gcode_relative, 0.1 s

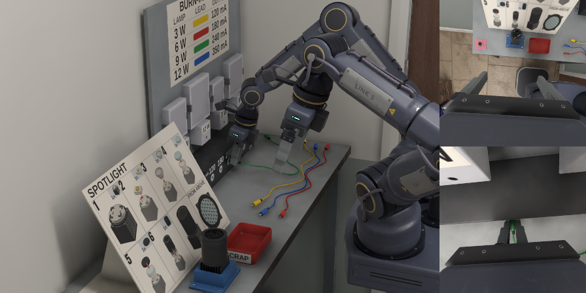R 582 -214 42, 25 0 -97, 0 -100 0, 12. L 235 344 341, 30 -1 -95, 0 -100 0, 110. Base. Camera -179 1612 926, 37 -84 -39, -92 -40 -2

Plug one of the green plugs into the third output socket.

T1 G91 G1 X0.0 Y0.0 Z0.0 A0.0 B0.0 C0.0 S0.0
